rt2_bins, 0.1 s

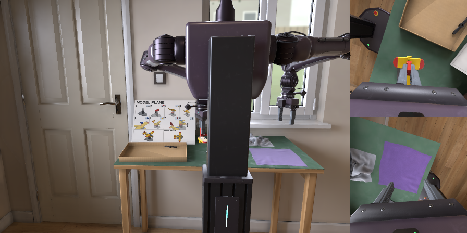R 366 -372 213, -1 0 -100, -94 -34 0, 76. L 373 63 148, 0 -1 -100, 94 34 0, 7. Base. Camera -915 117 514, 97 7 -21, 7 -100 -1

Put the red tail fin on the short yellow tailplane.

0 128 128 128 128 128 128 78 128 129 127 128 128 128 255 128 128 128
